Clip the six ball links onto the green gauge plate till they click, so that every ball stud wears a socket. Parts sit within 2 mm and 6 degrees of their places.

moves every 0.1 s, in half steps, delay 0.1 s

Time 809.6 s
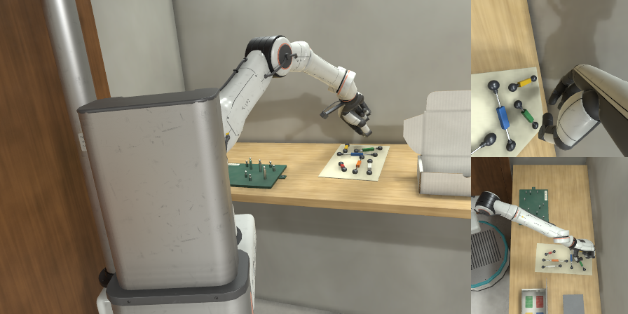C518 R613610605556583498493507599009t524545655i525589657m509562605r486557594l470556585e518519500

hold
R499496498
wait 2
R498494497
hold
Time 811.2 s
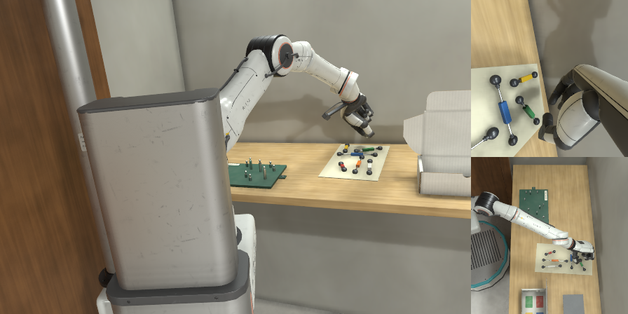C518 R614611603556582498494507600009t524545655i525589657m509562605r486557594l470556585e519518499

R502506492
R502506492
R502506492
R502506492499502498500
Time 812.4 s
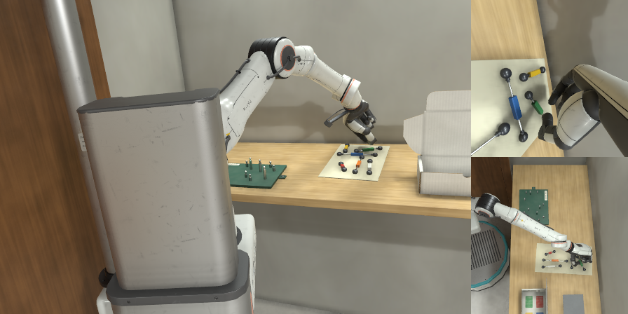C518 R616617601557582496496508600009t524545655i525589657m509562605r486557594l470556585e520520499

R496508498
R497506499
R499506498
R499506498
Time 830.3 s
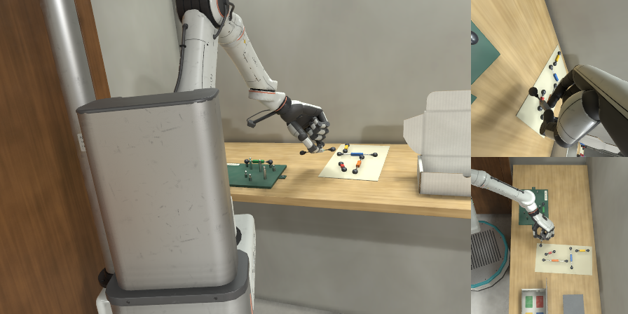C518 R558604556549579463548511587000t525552654i526580656m509564589r486560580l469560572e482484473

R423492500504442507500
R421494499505442508500
R422498501504444507500
R420504502505444508500
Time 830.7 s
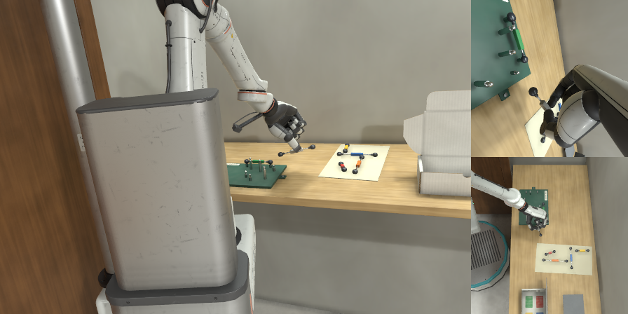C518 R543603558558580486510510599000t525552654i526580656m509564589r486560580l469560572e475480457

R420510505505444511500
R424518504500446514500
R431526504494448516500
R445534500492458513500
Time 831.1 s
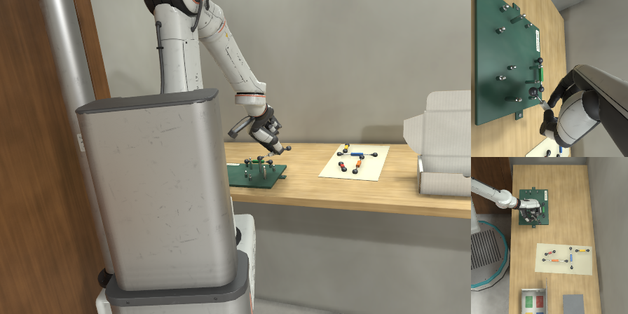C518 R524603560554583513466507594000t525552654i526580656m509564589r486560580l469560572e472479450

R465534501497472509500
R481530503500484507500
R495524503501492504500
R501516502
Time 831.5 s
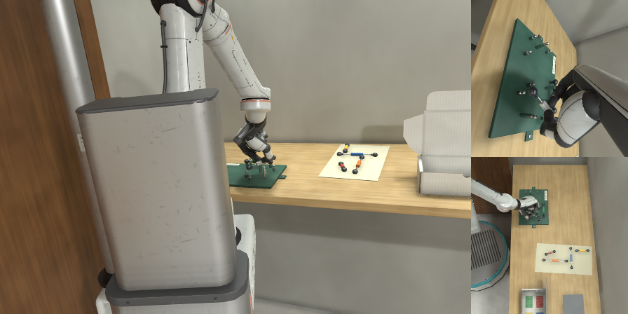C518 R512611561542588524440507580000t525552654i526580656m509564589r486560580l469560572e475479454

hold
hold
hold
hold
hold
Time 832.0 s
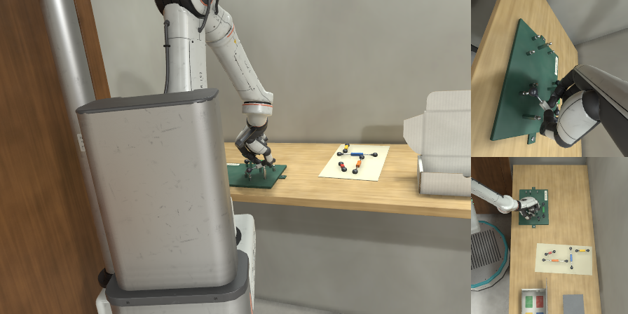C518 R512613561541588524439506579000t525552654i526580656m509564589r486560580l469560572e476480457

R502500499
hold
R502500499
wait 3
R501502497498500501500
R501506497497498502500
R502508499
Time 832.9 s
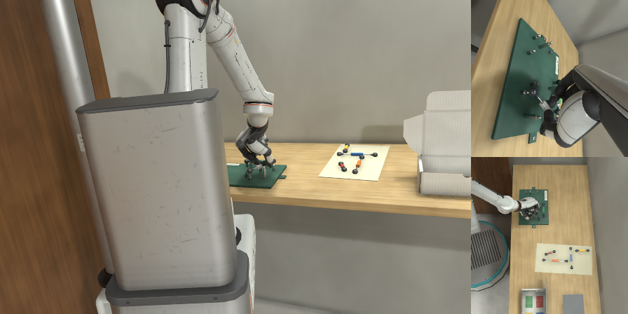C518 R512614561540588524439507579000t525552654i526580656m509564589r486560580l469560572e476480457

R502508499
R499510498
R499510498
R500510500
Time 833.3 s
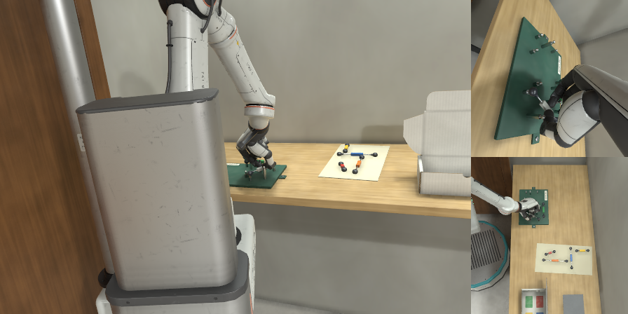C518 R512617561540589523438507578000t525552654i526580656m509564589r486560580l469560572e477480459

R502508499
hold
R500500500
hold
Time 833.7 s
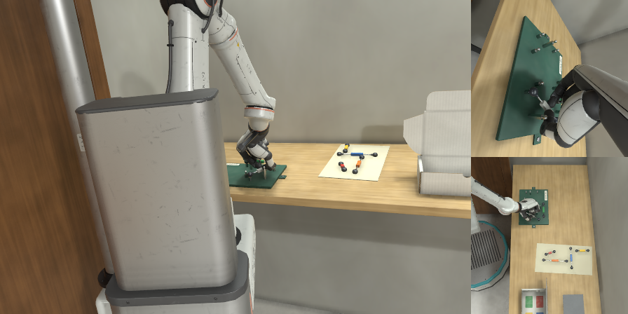C518 R512617561540589524438507578000t524552654i526580656m509564589r486560580l469560572e478480460

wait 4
R502500499t503520490i504482490
R502502499t504526485i505476485
R502504499
R502510499t504527484i505475484
R502514499r500501499
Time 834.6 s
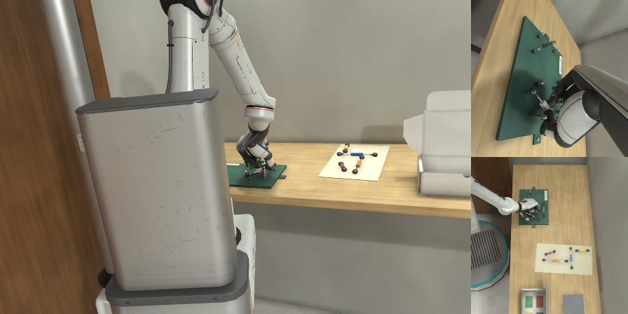C518 R512617561540589524438507578000t525552654i526580656m509564589r486560580l469560572e478480460

R501520497t504527485
R499524498
R499528498
R502532499
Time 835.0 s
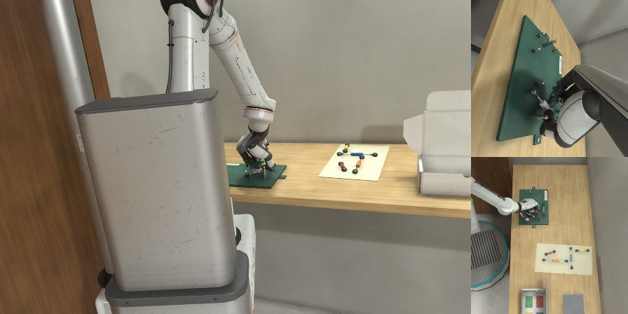C518 R512618561540588524439506579000t525552653i527580656m509564589r486561579l469560572e478480461

R501500502500500500500
R500498500497500499500
hold
hold
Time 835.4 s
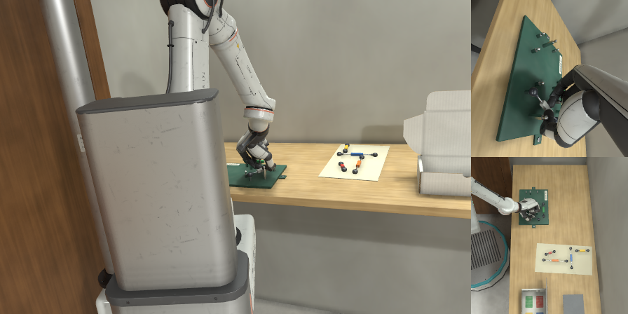C518 R512618561540589524439506579000t525552654i527579656m509564589r486561579l469560572e478481460

hold
hold
R502498499
R502494499
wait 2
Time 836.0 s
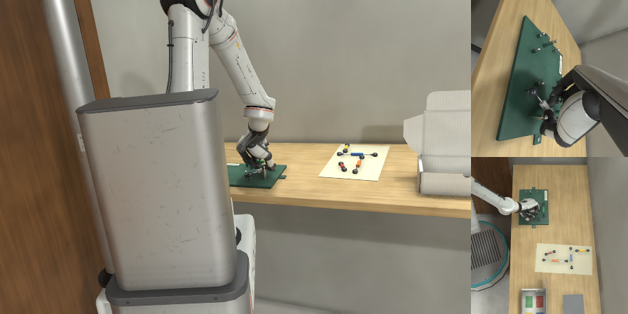C518 R512618561540589523438507579000t525553655i527580657m509564589r486561579l469560572e478480460

R500494500500500500500
Ri504474483
hold
hold
